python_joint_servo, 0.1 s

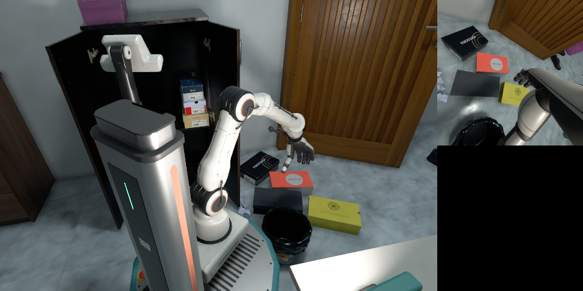R joints 12 19 108 -14 38 -17, 604 -113 430, -30 -8 -95, 95 -7 -30, 136, tips 22 -38 162, 30 170 162, 6 171 163, -18 171 157, -40 167 130. Torso joints 25. Base. Camera -468 -484 1315, 65 52 -56, 60 -80 -5
arm.servo_j([0.208, 0.336, 1.882, -0.238, 0.664, -0.303])
arm.gripper.move(0.136)
arm.move_thumb(0.022, -0.038, 0.162)
arm.move_index(0.030, 0.170, 0.162)
arm.move_middle(0.006, 0.171, 0.163)
arm.move_ring(-0.018, 0.171, 0.157)
arm.move_little(-0.040, 0.167, 0.130)
torso.move(0.025)
base.move(0.000, 0.000, 0.000)

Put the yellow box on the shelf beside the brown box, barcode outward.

arm.servo_j([0.247, 0.458, 1.794, -0.111, 0.577, -0.501])
arm.move_ring(-0.018, 0.171, 0.158)
arm.move_little(-0.040, 0.168, 0.129)
base.move(0.000, 0.000, -0.001)
